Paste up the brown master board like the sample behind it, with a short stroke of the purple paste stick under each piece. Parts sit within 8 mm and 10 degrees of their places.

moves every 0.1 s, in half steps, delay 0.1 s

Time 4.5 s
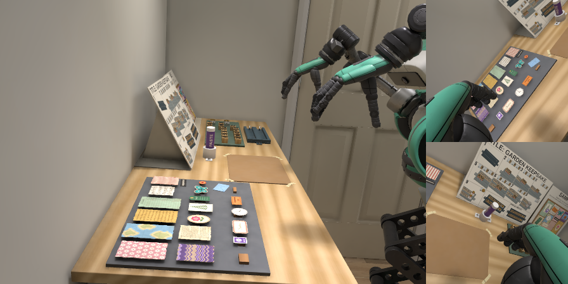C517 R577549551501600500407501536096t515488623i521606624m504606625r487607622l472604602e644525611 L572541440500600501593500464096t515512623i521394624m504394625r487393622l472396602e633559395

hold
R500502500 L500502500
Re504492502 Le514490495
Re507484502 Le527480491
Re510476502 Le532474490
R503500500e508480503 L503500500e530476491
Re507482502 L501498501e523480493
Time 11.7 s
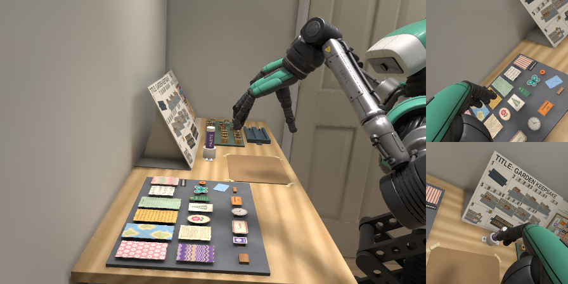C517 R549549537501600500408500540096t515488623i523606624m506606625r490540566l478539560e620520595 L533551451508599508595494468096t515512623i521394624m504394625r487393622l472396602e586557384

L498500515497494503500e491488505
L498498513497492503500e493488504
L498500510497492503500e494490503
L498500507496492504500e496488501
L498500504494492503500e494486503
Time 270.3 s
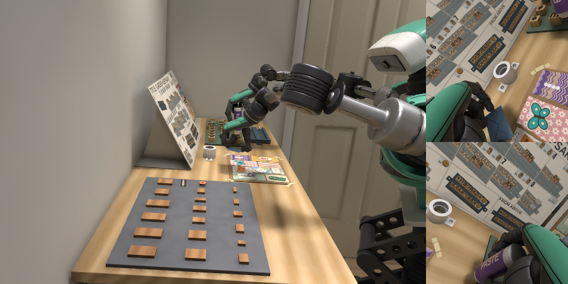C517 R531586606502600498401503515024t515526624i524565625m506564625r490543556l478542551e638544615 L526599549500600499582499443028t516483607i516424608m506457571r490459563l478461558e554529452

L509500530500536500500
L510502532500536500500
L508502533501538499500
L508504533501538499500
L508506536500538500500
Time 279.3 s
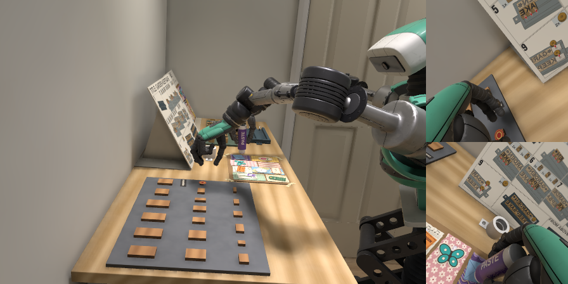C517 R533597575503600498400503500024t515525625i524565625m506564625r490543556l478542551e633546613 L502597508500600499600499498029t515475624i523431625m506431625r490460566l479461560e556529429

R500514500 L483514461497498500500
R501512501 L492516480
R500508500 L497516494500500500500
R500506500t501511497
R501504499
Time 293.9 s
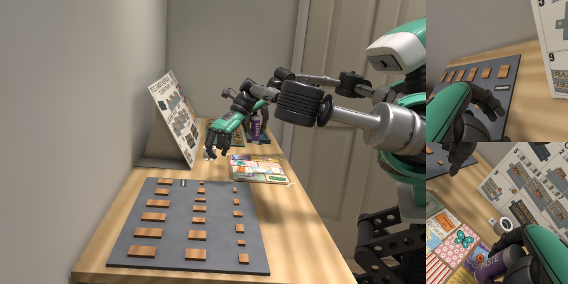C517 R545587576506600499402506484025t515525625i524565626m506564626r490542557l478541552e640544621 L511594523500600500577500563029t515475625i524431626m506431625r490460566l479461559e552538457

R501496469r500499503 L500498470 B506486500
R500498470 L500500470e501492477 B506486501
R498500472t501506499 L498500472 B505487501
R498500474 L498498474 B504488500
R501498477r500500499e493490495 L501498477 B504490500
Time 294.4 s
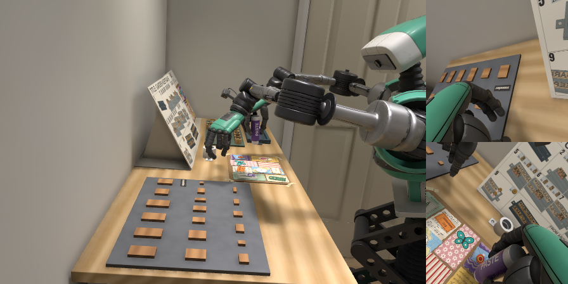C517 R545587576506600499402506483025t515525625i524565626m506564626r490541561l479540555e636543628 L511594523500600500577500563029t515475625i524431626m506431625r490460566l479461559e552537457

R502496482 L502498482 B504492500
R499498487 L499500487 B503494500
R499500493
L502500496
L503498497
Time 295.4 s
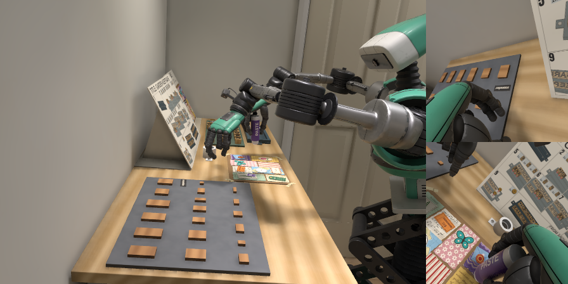C517 R544587576506600499402506483025t515525625i524565626m506564626r490541560l479540555e634542630 L511594523500600500577500563029t515475625i524431626m506431625r490460566l479461559e552537457

hold
Lt500501500i500498500
Lt500508501i499490502m499508495
Lt499520502i496477502m499519480
Lt500530500i496469499m499524462
Lt500529497i494474496m500516459
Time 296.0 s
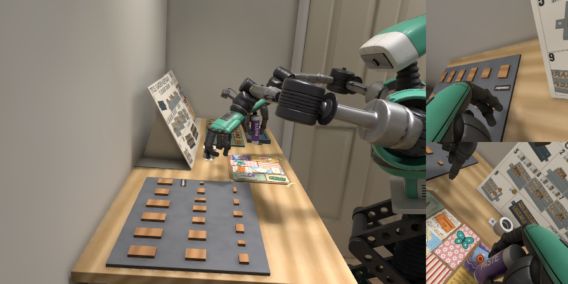C517 R545587575506600499402506483025t515525625i524565626m506564626r490541560l479540555e634542630 L511594523500600500577500563049t514494627i521409628m505451604r490460566l479461559e552537457

Li497486496m501506471
Li496495498m501501490
Lm501500495
hold
hold
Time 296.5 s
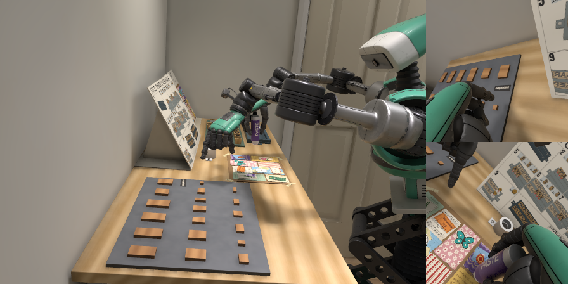C517 R545587575506600499402506483025t515525625i524565626m506564626r490541560l479540555e634542630 L511594523500600500577500563072t515512623i515394624m506456575r490460566l479461559e552537457

R500500494 L496500496t500490501i499505501
R498502486 L489500491500498500500t500485502i499510502
R496504471500494500500 L478500485500492500500t500485499i500512501
R493508463500486500500 L470502479500484500500t500488493i500513495
R492516456501480499500 L467502476500474500500t500489486i500511492
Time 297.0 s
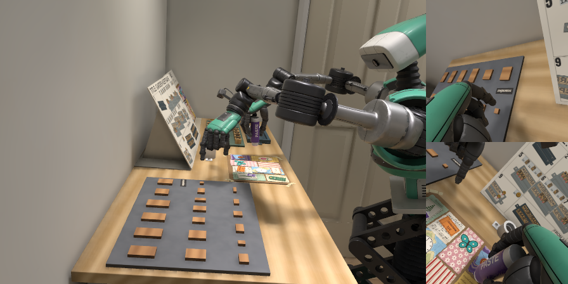C517 R544588570506600500403506478025t515525625i524565626m506564626r490541560l479540555e631542629 L506594520500600500573500568047t515495623i515409625m507456574r490460566l479461559e552538456

R492524456501476499500 L467502476500468500500t500495493i500508490
R496530469500478500500 L470502479500464500500t500498494i500504492
R498534483500484500500 L473502479500464500500t500498496i500503495e499496525
R499528493 L475500482500464500500t500494495i500503502r500500499e502486528
R500522497500498500500 L475500482501464501500t500499497i500501497r500499500e502488528
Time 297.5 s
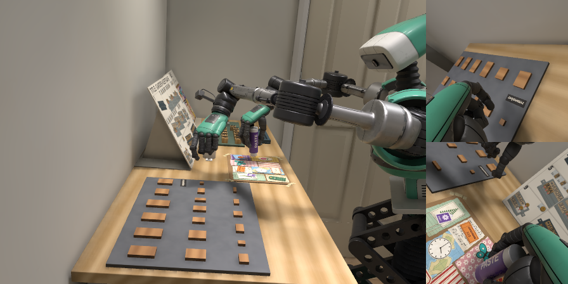C517 R542596563507600502407507463025t515525625i524565626m506564626r490541560l479540555e626546626 L498595514501600500548499588034t515486610i515419614m507456574r490460566l479461559e552538462

R500518500 L475502482501464501500t500498500i500503499e502496528
R501514501 L475502482500464500500t500495500i501507497m500500497r500499498l500500498e501500534
R501510501 L474504480500464500500t500501500i500499498m499500500r500500501l501500500e500504538
R500508500 L473506482500464500500m500500501r500501501
R500506500 L470510479500464500500m500500502l500500501
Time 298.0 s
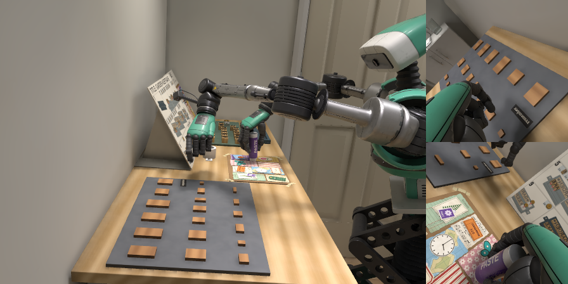C517 R542600563507600502407507463025t515525625i524565626m506564626r490541560l479540555e626547626 L491596509500600501515499599031t515485610i515421611m506457574r490460566l479461559e552539472

R500504500 L468514477500466500500
L474522480500474500500
Rt500506499m500498499 L481526485499484501500
L488524492
Rt500507499i499495499l500501499 L496518498
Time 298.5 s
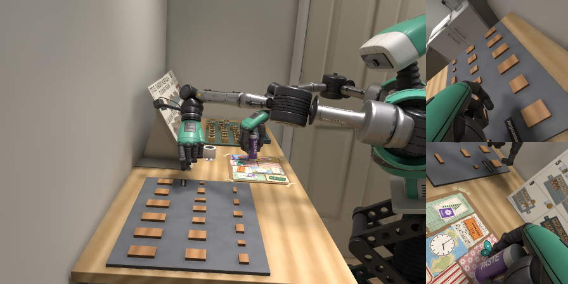C517 R542600563507600502407507463025t515525625i524565626m506564625r490541560l479540555e626548626 L485602504500600500495500600034t515486610i515419610m506456574r490460566l478461559e553546481

Rr500501499 L500508500
Rt501508499 L500502500
hold
Rt501506499i499496499
Rt501505499
Rt501504499i500497499m500499499r500499501l500499501
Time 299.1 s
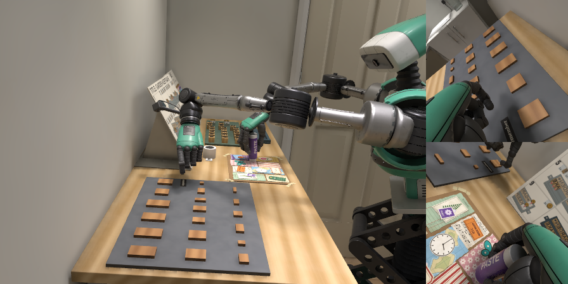C517 R542600563507600502407507463025t514525625i524565626m506564625r490542559l478541554e626548626 L485603504500600500495500600034t515486610i515419610m506456574r490460566l478461559e553546481

R499502496t501504499r500499502l501499502 L500502500
R496502490 L503508500
R494500484t501509498i499496499m500498500 L506520500
R491498481t501514497i499494498m500496499r500501499l500501499 L506532500
R491498481t502516496i499492498m500495498r500500497l500500498 L504536499
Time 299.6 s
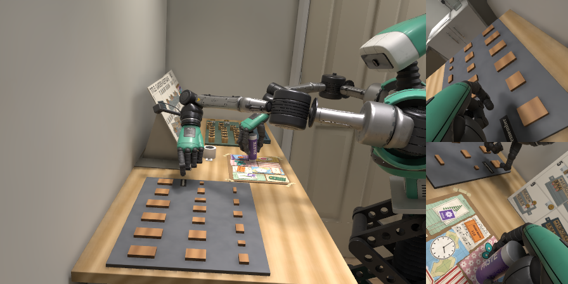C517 R541600561507600502407507463025t515525624i524565626m506564625r490541561l479540555e624548625 L486606505500600500495500600034t515486610i515419610m506456574r490460566l478461559e552548480

R492498483t502514497m500495498r500500497l500500498 L503534500
R495494488r500501497l500501498 L501528501
R497484494t501512497i498492498l500501498 L501518501
R501472504500504500500m500496499r499501498
R503462519500510500500t501510498i498493498r499501498l500501499 L501506499
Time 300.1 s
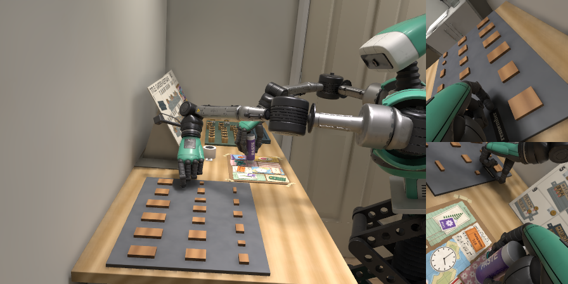C517 R540599558507600502407507463024t515526624i524565626m506564625r490542557l478541552e622547623 L486613505500600500495500600033t515486609i515419610m506456574r490460566l478461559e552551480

R507464531500520500500m500497499l500501499
R507472540500530500500 Li500500501
R507482543499536499500t501509498i499494499
R507486543500536500500e522482512 Lt500501501i500501501
R505490538500530500500
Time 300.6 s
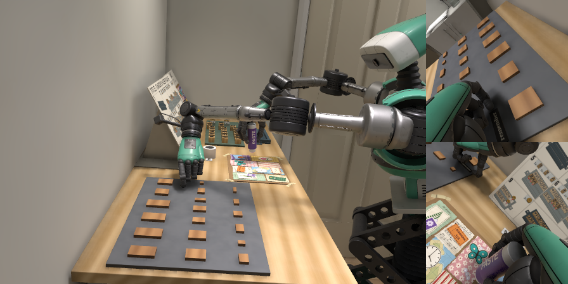C517 R541591566507600500402507483024t515525625i524566626m506564625r490543556l478542551e627543626 L486613505500600500495500600034t515487609i515419610m506456574r490460566l478461559e552551480

R504494529500520500500t501508498m500498499r500500501
R502496517500512500500l501499501 Li500500501
R500498508501504499500t501507499i499495499
Rt501508498r500499501l501499501
Rt501510498i499494498m500497499
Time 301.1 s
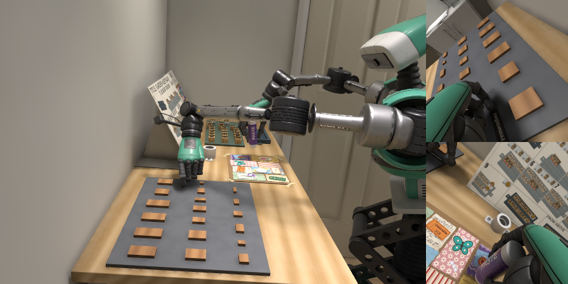C517 R542590573507600499400507500025t515525624i523566626m506564625r490543557l478541552e630541628 L486613505500600500495500600034t515487610i515420611m506456574r490460566l478461559e552551480

hold
Rt501509498r500501499 Lt501495497i501505497
Rt501510498i499493498l500501499 L500508500
Rt502512497i499492498m500496499 L500510500
Rt502513497 Lt500497499i500501499
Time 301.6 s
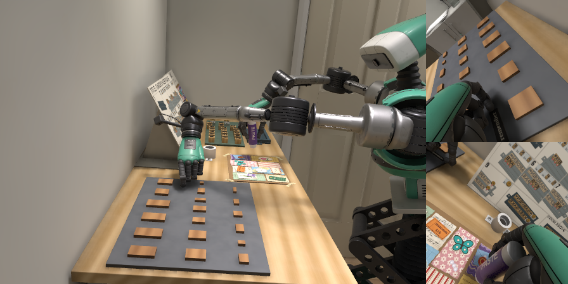C517 R542590573507600499400507500024t515525624i523566626m506564625r490543557l478541552e630541627 L486614505500600500495500600029t516484607i516423608m506456574r490460566l478461559e552551481

Rr500500499 Lt500499500i500503500m500500499r500499499
Rt501512498 L500506497m500500498r500499498l501500499
Rt501511498 Ll501500498
Lm500500498r500500498
Rt501509498i499493498m500497499
Rt501508498i499494498m500498499
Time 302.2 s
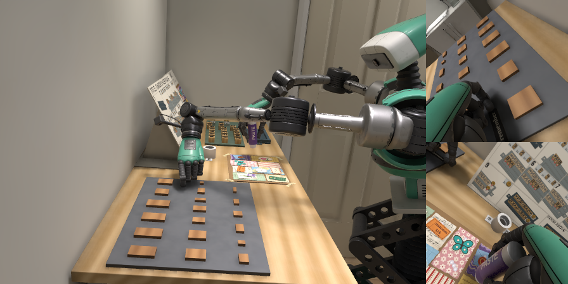C517 R542590573507600499400507500024t515526625i524566626m506564625r490543556l478542551e630541627 L486614505500600500495500600029t516484607i516423608m506456572r490460564l479461558e552551480

Rt501507499i499495499r500500501l500500501
Rt501506499m500499500r500500502l501499501
Rt501509498i499494499m500498499l501499502
Rt501508498l501500501
Rt501507498i499495498
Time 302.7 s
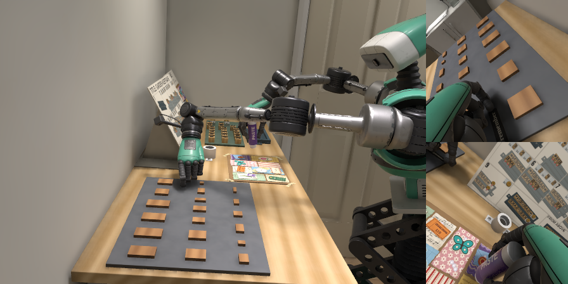C517 R542590573507600499400507500025t515525625i524566626m506564625r490543558l479541553e630541627 L486614505500600500495500600029t516484607i516423608m506456572r490460564l479461558e552551480

hold
Rt501509498i499494498 L500508500
Rt501513497i499492498m500496499
Rt502519495i499490497m500493498r500500499l500500499
Rt502520495i499489497
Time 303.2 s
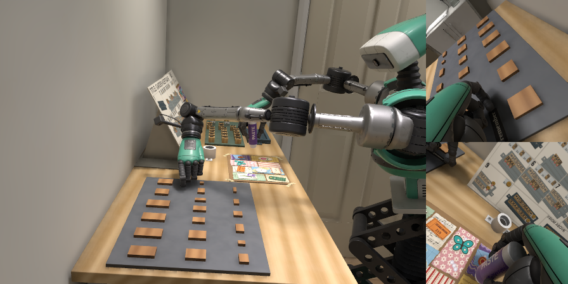C517 R542590573507600499400507500024t515526624i524565625m506564625r490543558l479541553e630541627 L486614505500600500495500600029t516484607i516423608m506456572r490460564l479461558e553551481

Rt502518495r500500498
Rt502516496l500500499
Rt501514497i498490498m500494498
Rt501513497i498491498m500495498
Rt501511497i498492498m500496498 L500506497
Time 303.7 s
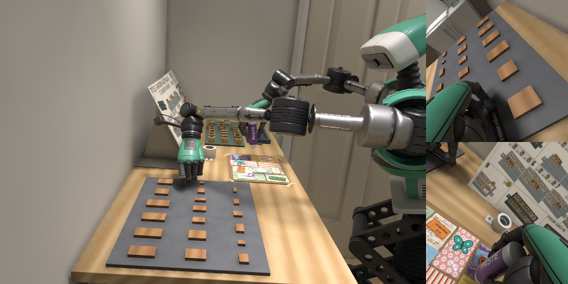C517 R542590573507600499400507500024t515526624i524565626m506563625r490543556l478541551e630541627 L486614505500600500495500600029t516484607i516423608m506456572r490460564l479461558e552551481

Rt501509498i499494498m500498499 L500502497
Rt501507499i499495499m500499500 L501496499
Rr500500501l500500501 L501488499
Rt501510498m500498499 L501478499m500500499r500500499
Rt501508498i499494498 L500470500
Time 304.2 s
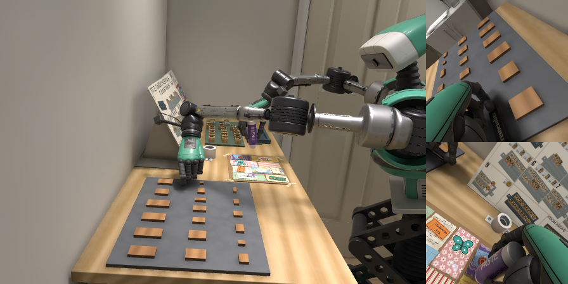C517 R542590573507600499400507500025t515525625i524566626m506564625r490542557l478541552e630541627 L486611505500600500495500600029t516484607i516423608m506456571r490460564l479461558e552550480

Rt501506498i499495498m500498499 L500470500
Rt501505499r500500501l501499501 L500476500
Rt501509499i499494499 L501484499
Rt502514497i499492498m500496499l501500501
Rt502518496i499490498m500494498r500500499l500501500
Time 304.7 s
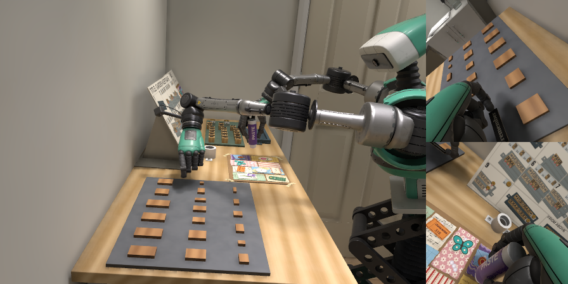C517 R542590573507600499400507500025t515525625i524565626m506564625r490542558l478541553e630541627 L486606505500600500495500600029t516484607i516423608m506456571r490460563l479461557e552548479

Rt502515496i499491497l500501499
Rt501511498i499492498m500496499r500501498
Rt501509498i499493498m500497499l500500499
Rt501507498i499494498m500498499
Rt501506499i499495499m500499500r500499501l501500500 L500500500
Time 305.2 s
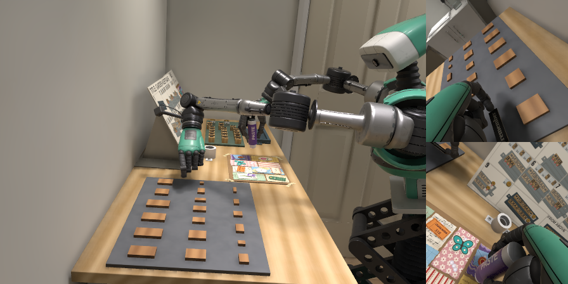C517 R542590573507600499400507500024t515525625i524565626m506564625r490543556l478542552e630541627 L486606505500600500495500600029t516484607i516423608m506456571r490460563l479461557e552548479

Rt501505499i499496499r500499502l501499502
Rt502509498i499495499m500498499 L501500501
Rl500500501
Rt501508499
R501498501t501509498i499494498r499500499
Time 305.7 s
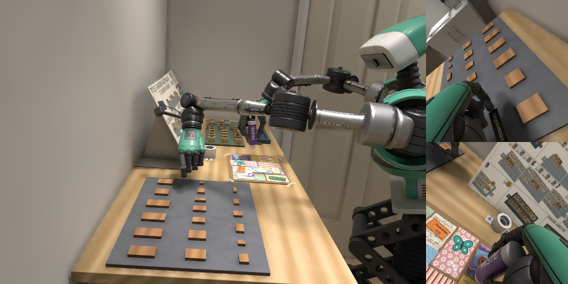C517 R542590573507600499400507500025t515525624i524566626m506564625r490542558l479541553e630541627 L486606505500600500495500600029t516484607i516423608m506456571r490460563l479461557e552548479

R501498504t501510498i499493498m500497499l500500499 L500496500
R499496511t501509498r500501498 L500490500
R499494523499502501500 L501484501e501486501
R501492534498504504500l500501499 L504480502
R501490545497506506500 L511478509
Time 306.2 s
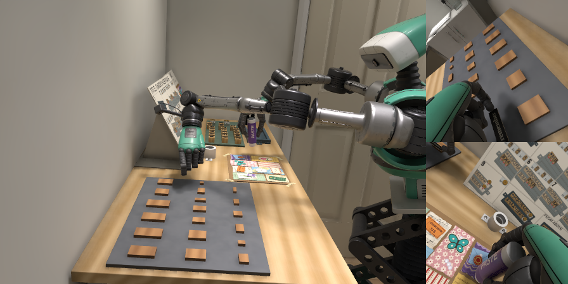C517 R542589576506600498400506501024t515525625i524565626m506564625r490543557l478541552e631541628 L486604505500600500495500600029t516484607i516423608m506456571r490460563l479461557e552547480

R499490552495508507500 L519480518500502500500
R499490552495508507500 L526482525500514500500
R501490548497506506500 L531488528500528500500
R501492540498504504500 L530492527500534500500
R499494531 L529494525501536499500
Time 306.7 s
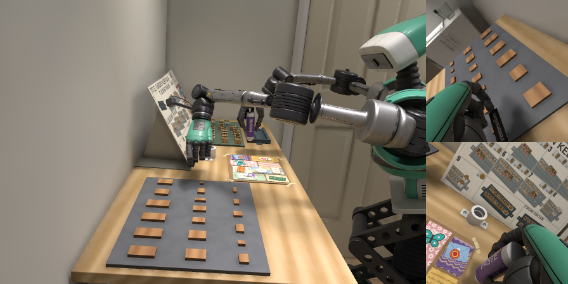C517 R542586590500600495400501507024t515525625i524565626m506564625r490543556l478542551e640543633 L493600512500600500513500599029t516484607i516423608m506456571r490460563l479461557e552541474

R498496521 L526496525501538499500
R499496511 L524496524500538500500e501480477
R500496506 L522496521500538500500
L522496521500536500500
L520498519499536499500
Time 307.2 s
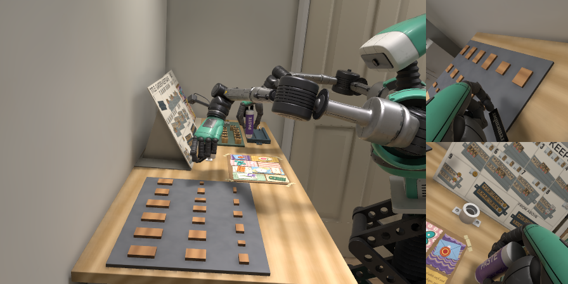C517 R541586593500600495400500507024t515525625i524565626m506564625r490543556l478542551e641543634 L499599517500600501543500590029t516484607i516423608m506456571r490460563l479461557e552537468

L520498519499538499500
L519498518500538500500
L520500519501538499500
L519500518501536499500e504488478
L519498518500536500500e504486483
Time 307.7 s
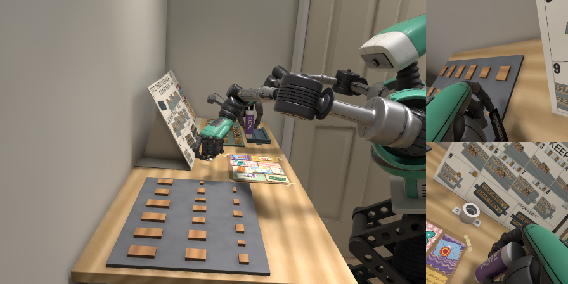C517 R541586593500600495400501507024t515525625i524565626m506564625r490543556l478542551e641543634 L504599523501600500574499567029t516484607i516423608m506456571r490460563l479461557e553535461

L518498516500538500500
L518500516500538500500
L518498516500536500500
L518500516500536500500
L518500516500538500500
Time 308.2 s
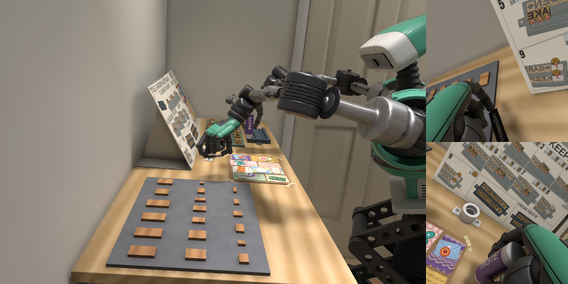C517 R541586593500600495400500507024t515525625i524565626m506564625r490543556l478542551e641544634 L509599528501600500591499541029t516484607i516423608m506456571r490460563l479461557e553534457

L518498516500538500500e505492476
L516498515500538500500
L516500515500536500500
L518502516501536499500
L518500516501538499500
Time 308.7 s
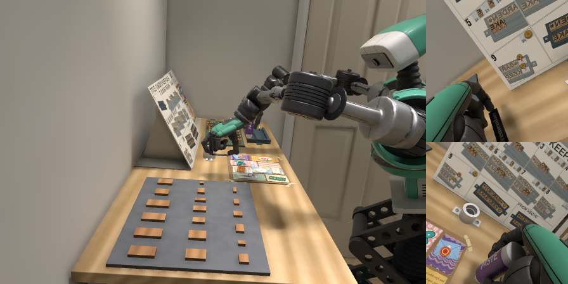C517 R541586593500600495400501507024t515525625i524565626m506564625r490543556l478542551e641543634 L514599533501600500600499504029t516484607i516423608m506456571r490460563l479461557e554533450

L518498516500538500500
L516498515500538500500
L518500516500538500500e503500486
L518500516500536500500e503500486
L518500516501536499500e503502486
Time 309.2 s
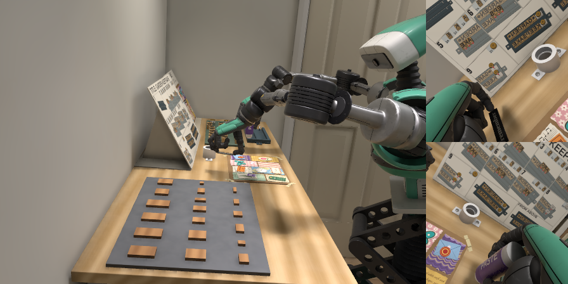C517 R541586593500600495400501507024t515525625i524565626m506564625r490543556l478542551e641544634 L518599537500600499595499469029t516484607i516423608m506456571r490460563l479461557e555534446

L516498518501538499500
L516498515500538500500
L518502516500538500500
L518500516500538500500
L518500516501536499500
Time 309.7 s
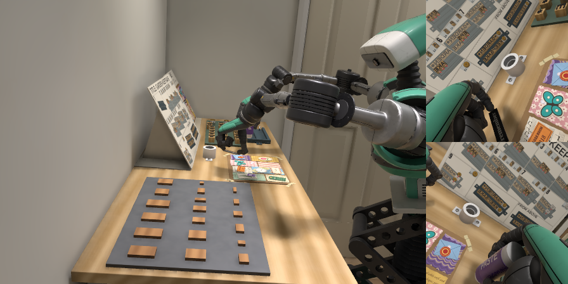C517 R541586593500600495400501507024t515525625i524565626m506564625r490543556l478542551e641543634 L522599541500600499580499440029t516484607i516423608m506456571r490460563l479461557e555535443

L519500518501536499500
L519500518500538500500e500498500
L519500518500538500500
R501500501499500501500 L520500519500538500500
L520500519500538500500
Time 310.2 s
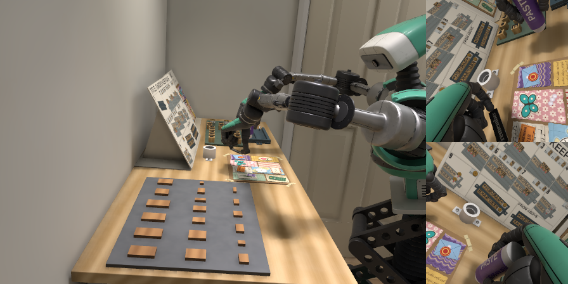C517 R541586593500600495400500507024t515525625i524565626m506564625r490543556l478542551e641544634 L527599546500600500555500416029t516484607i516423608m506456571r490460563l479461557e555536443

L522502521501538499500
L522504521500538497500
L520504519500534500500
L514502512500522500500
R501498499
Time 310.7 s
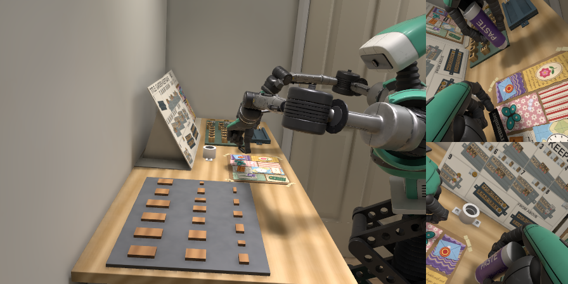C517 R541586594500600494400500507024t515525625i524565626m506564625r490543556l478542551e642544634 L533600552500600500524500403029t516484607i516423608m506456571r490460563l479461557e554540446

hold
hold
hold
hold
L512502510500516500500
L523506522500532500500
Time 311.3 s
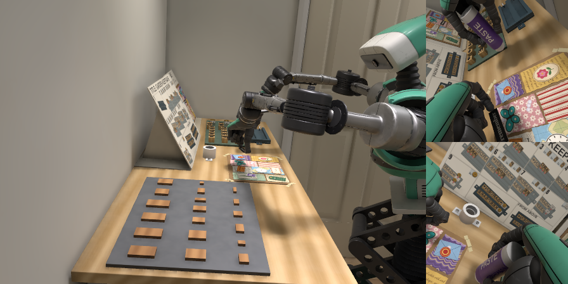C517 R541586593500600494400500507024t515525625i524565626m506564625r490543556l478542551e642544634 L533600552500600500523500403029t516484607i516423608m506456571r490460563l479461557e554540446

L528510528500538500500
L528514528500536500500e493512531
L528520528500526500500
L527526527500516500500
L519532518
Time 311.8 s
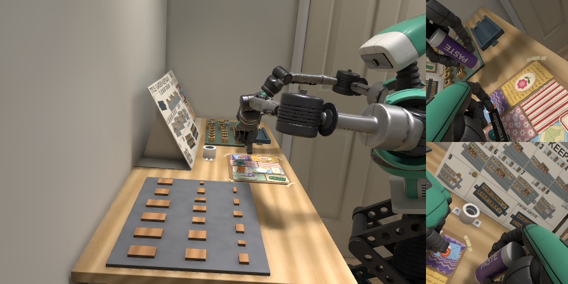C517 R541586593500600494400500507024t515525625i524565626m506564625r490543556l478542551e642544634 L540604560500600500493500400029t516484607i516423608m506456571r490460563l479461557e551545455

L511532509
L504528502
L503522500
L500514500
L500510500
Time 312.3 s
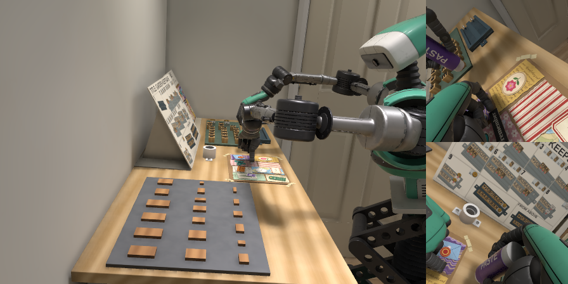C517 R541586593500600494400500507024t515525625i524565626m506564625r490543556l478542551e642544634 L542611561500600500491500400029t516484607i516423608m506456571r490460563l479461557e551548456

hold
hold
hold
L501500499
L502502496500502500500
L502504496
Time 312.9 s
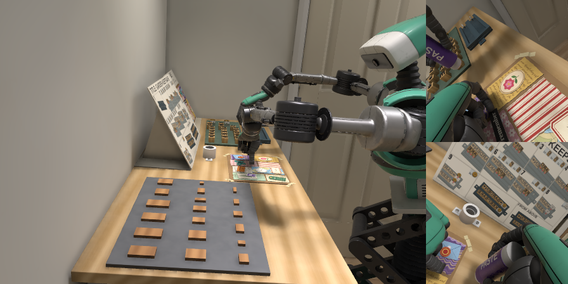C517 R541586593499600494400500507024t515525625i524565626m506564625r490543556l478542551e642544634 L542612561500600500491500400029t516484607i516423608m506456571r490460563l479461557e551548456

L501504499
L500504500
L500504500
hold
hold
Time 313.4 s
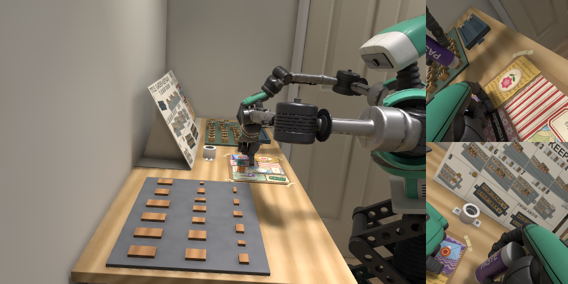C517 R541586593500600494400500507024t515525625i524565626m506564625r490543556l478542551e642544634 L542614561500600500491500400029t516484607i516423608m506456571r490460563l479461557e551549456

L501498499t499500500i500502500
L501496499t501500500i500501500
L500492500t500501500i500499500
L500490500t500502500i500498500
L500492500t499504502i499496502
L501494499t499506506i499494506m500500502r500500502l500500501
Lt499504506i499496506m500500503l500500502
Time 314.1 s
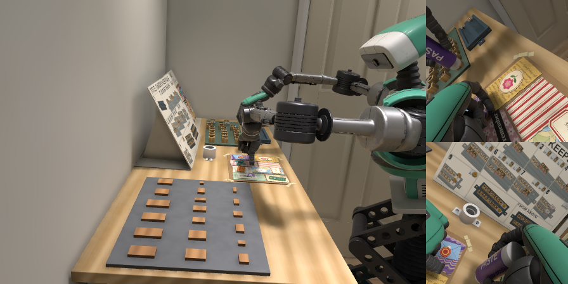C517 R541586593499600494400500507024t515525625i524565626m506564625r490543556l478542551e642544634 L542612561500600500491500400035t516488610i515419611m506456571r490460563l479461558e551548456

Lr500500502
L500492500i500500501
L500484500t500499500m500500501r500500501
L500470500500496500500e501478499
L501460499500490500500
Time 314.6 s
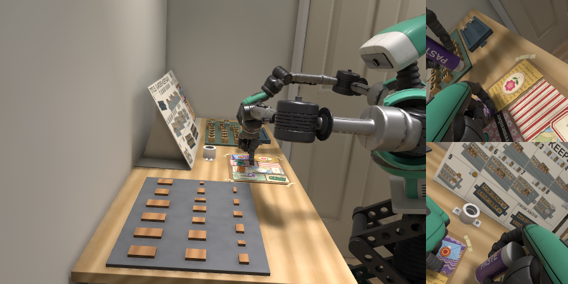C517 R541586593500600494400500507024t515525625i524565626m506564625r490543556l478542551e642544634 L542608561500600500492500400037t515489614i515417615m506456574r490460566l479461559e551546455

L503452497500478500500
L506452495500468500500
L507456493501462501500
L508460490500462503500
L510464488500462500500e510460491
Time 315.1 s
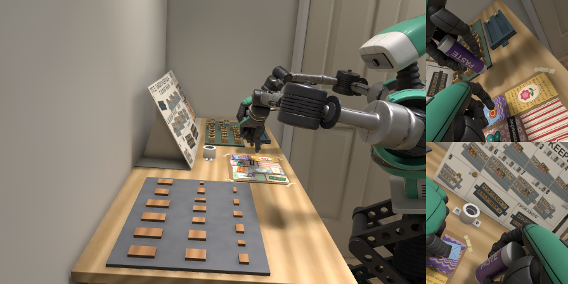C517 R541586593500600494400500507024t515525625i524565626m506564625r490543556l478542551e642544634 L544596559500600500520500402037t515489614i515417615m506456574r490460566l479461559e553537452

L512468486500462500500e512460492
L512472486500462500500
L512472486500462500500
L515476484500464500500
L515476484500464500500
